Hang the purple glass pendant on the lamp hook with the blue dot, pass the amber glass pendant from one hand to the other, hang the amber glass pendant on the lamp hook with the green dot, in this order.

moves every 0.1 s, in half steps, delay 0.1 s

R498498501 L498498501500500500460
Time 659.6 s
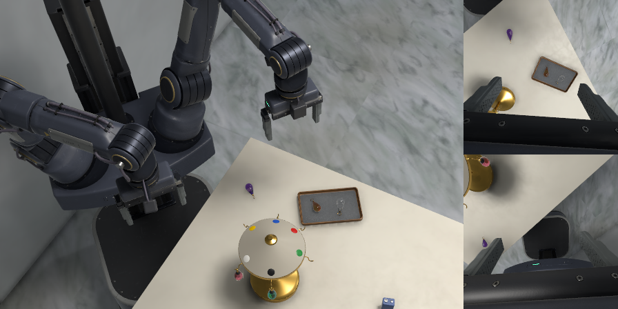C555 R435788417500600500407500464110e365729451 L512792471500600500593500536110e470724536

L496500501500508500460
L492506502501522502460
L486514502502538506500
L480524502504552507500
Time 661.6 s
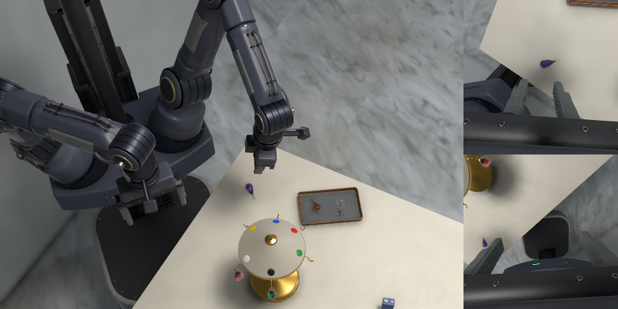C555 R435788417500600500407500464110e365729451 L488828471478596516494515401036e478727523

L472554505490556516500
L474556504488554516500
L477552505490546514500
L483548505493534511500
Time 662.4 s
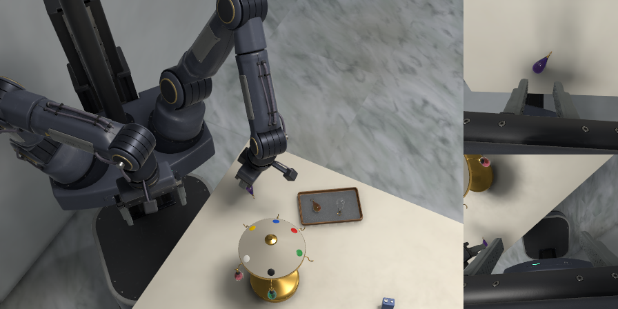C555 R435788417500600500407500464110e365729451 L481846472472594519443500418036e487732512

hold
hold
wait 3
L495516506
L493534511500502500500
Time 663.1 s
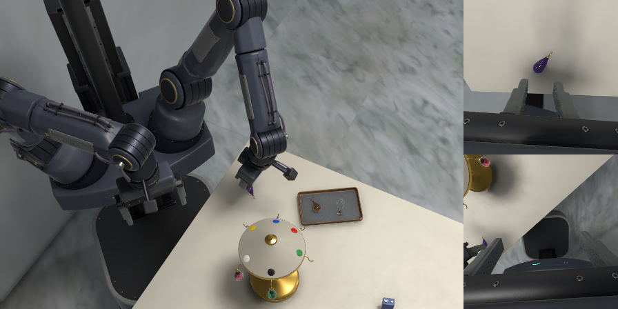C555 R435788417500600500407500464110e365729451 L481846472472594519443500418036e487732512

L493540513
L495534510
L492530509
L494526506
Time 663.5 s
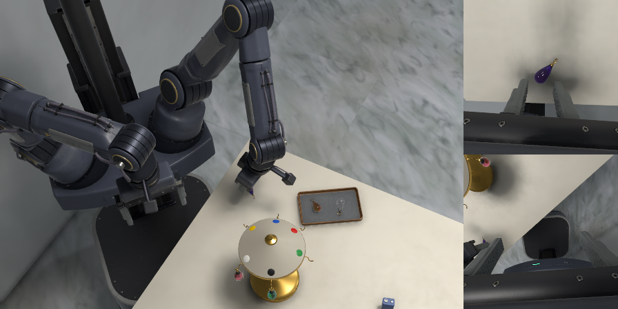C555 R435788417500600500407500464110e365729451 L480855475472594520442500418036e490735508

L497520503
L497514503
hold
hold
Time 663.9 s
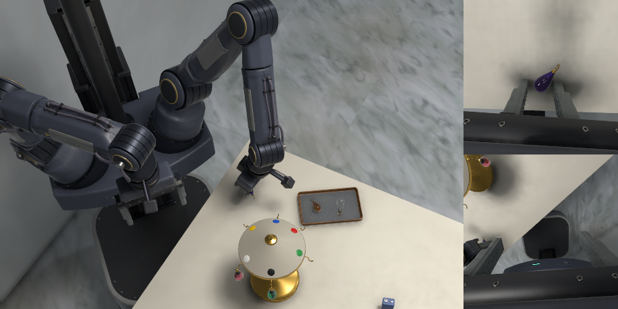C555 R435788417500600500407500464110e365729451 L479859475472594520442500418036e492737505

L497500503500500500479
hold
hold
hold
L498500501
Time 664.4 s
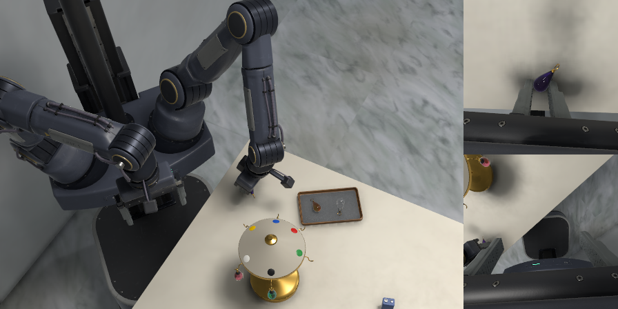C555 R435788417500600500407500464110e365729451 L479859475472594520442500418021e492737505

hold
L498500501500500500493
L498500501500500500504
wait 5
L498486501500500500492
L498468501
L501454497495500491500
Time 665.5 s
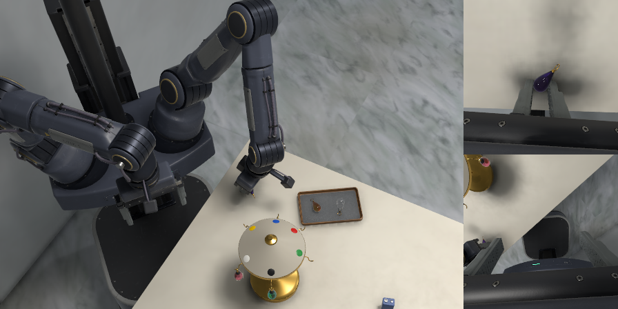C555 R435788417500600500407500464110e365729451 L479858475472594520442500418020e492737506

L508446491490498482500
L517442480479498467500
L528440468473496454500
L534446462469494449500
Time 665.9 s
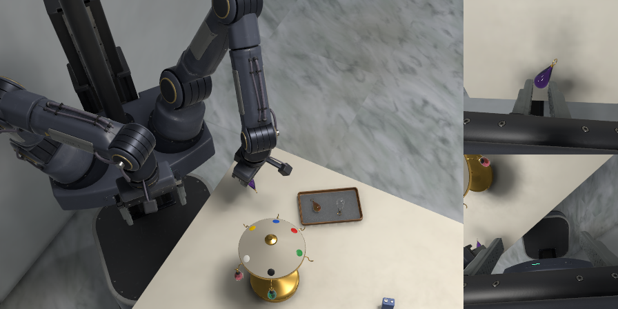C555 R435788417500600500407500464110e365729451 L482847473485598512443501418021e483729516

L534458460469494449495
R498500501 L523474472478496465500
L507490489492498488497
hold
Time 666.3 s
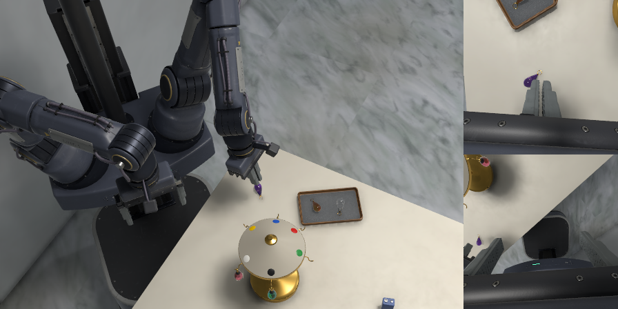C555 R435788417500600500407500464110e365729451 L488838465519598491447503415004e475725526

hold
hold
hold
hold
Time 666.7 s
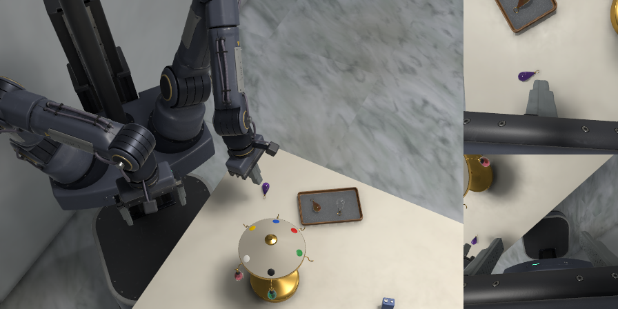C555 R435788417500600500407500464110e365729451 L489838465520598491447503415000e475725526

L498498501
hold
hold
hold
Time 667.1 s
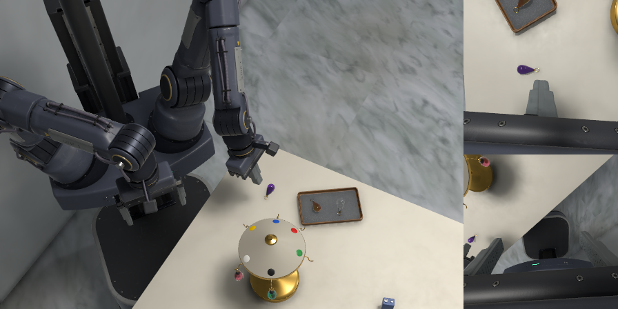C555 R435788417500600500407500464110e365729451 L489838465520598491447503415000e475725526

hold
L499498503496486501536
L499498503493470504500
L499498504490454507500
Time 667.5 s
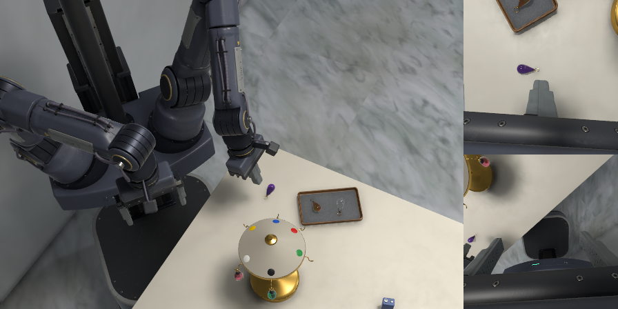C555 R435788417500600500407500464110e365729451 L489838465520598491451502413000e475725526

L501498504488442510500
L504496505488438510500
L504496505488436510500
L502498506488436510500
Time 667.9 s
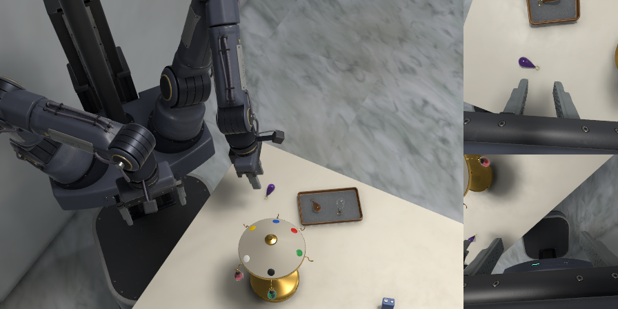C555 R435788417500600500407500464110e365729451 L489837466517598491490492401036e474725527

L502498506488436510500
L504496505488436510500
L504496507491434511500
L504496507491434511500
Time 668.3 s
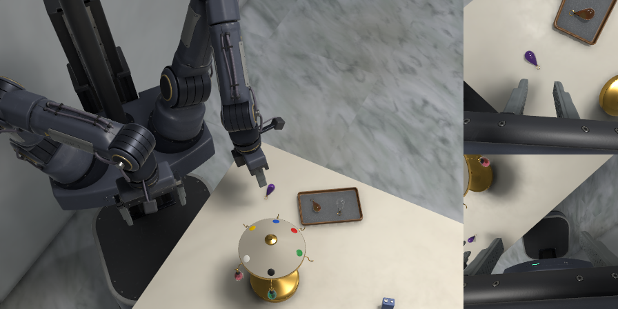C555 R435788417500600500407500464110e365729451 L490837467514598489538485409036e474725529

L504496505490436509500
L502496506491436511500
L502498508493436511500
L502498508493438511500
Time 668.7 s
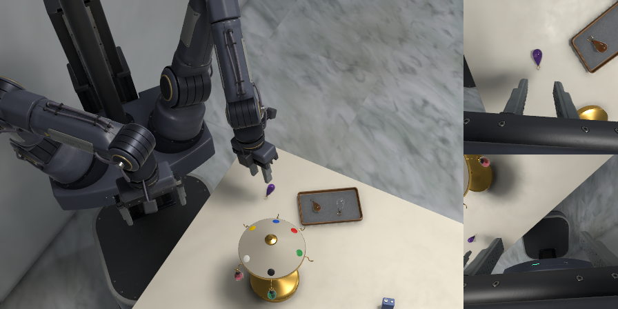C555 R435788417500600500407500464110e365729451 L491837468511599489578484440036e473725530

L504498505493436511500
L504496505493434513500
L502496508493434513500
L502498508495436512500
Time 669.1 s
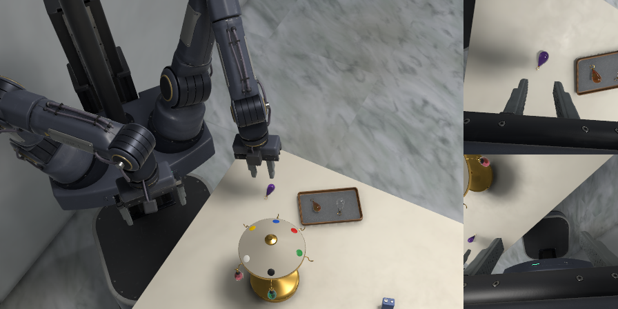C555 R435788417500600500407500464110e365729451 L492836469508599489598490485036e473725531

L502498506495436512500
L504498505495436512500
L504498505495436512500
L504498507497434511500
